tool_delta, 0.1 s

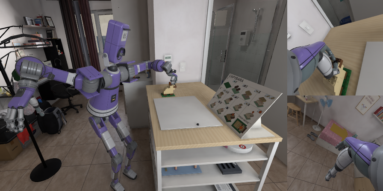R -482 288 498, 0 100 -1, -7 -1 -100, 96, tips 15 -12 123, 21 106 124, 4 106 125, -13 107 122. L 271 437 1317, 0 100 0, -65 0 -76, 4, tips 18 -33 107, 18 -58 108, 7 -45 63, -10 -43 56. Base. Camera 553, -2 38 93, 100 6 0

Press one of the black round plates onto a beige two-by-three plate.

R500500500t500500500 L500500504500500500496t500495497i501507497m500500500r500500500 B500500500
